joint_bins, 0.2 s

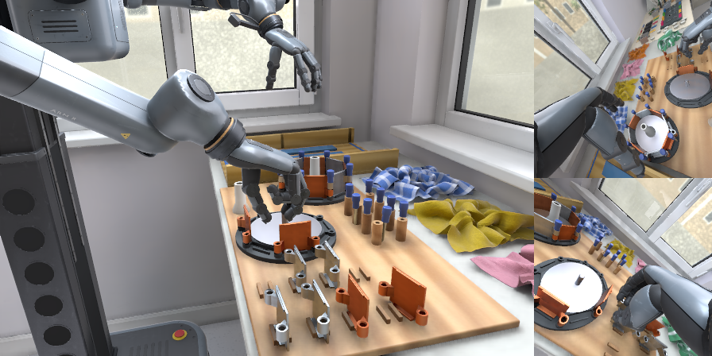R joints -48 70 -5 126 0 -25 64, 367 -391 117, 11 -1 -99, 99 0 11, 18, tips 16 29 124, 25 63 125, 6 64 125, -13 40 67. L joints 76 55 -76 105 -106 47 -158, 499 -30 275, 1 -1 -100, -65 76 -1, 96, tips 17 13 122, 29 -106 123, 6 -107 125, -18 -107 121. Torso joints 756. Base. Camera 236 -916 368, 20 92 -34, 97 -23 -4

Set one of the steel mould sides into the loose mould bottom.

133 144 131 108 151 145 127 48 128 128 128 128 128 128 128 128 128 128 128 128 128 128 128 128 128 128 128 255 128 128 128 128 128 128 128 128 128 128 128 128 128 128 128 128
